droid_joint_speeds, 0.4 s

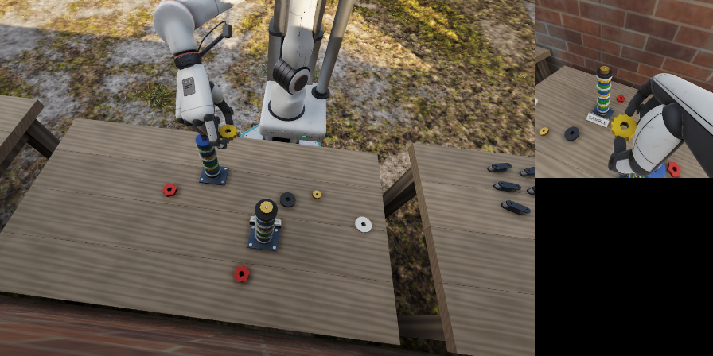R joints 46 -7 106 19 88 -74, 478 -161 291, 0 42 -91, 100 2 1, 28, tips 23 33 156, 23 100 158, 9 65 89, -14 61 79, -31 60 72. Torso joints 357. Base. Camera 922 -24 853, -49 -2 -87, -11 99 4

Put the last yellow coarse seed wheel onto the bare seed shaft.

[0.36, 0.17, -0.20, -0.05, 0.10, -0.07, 0.91, 0.000, 0.000, 0.000, 0.000, 0.000, 0.000, 0.000, 0.000, 0.000, 0.000, 0.000, 0.000, 0.000, 0.000, 0.000, 0.000, 0.000, 0.000, 0.000]
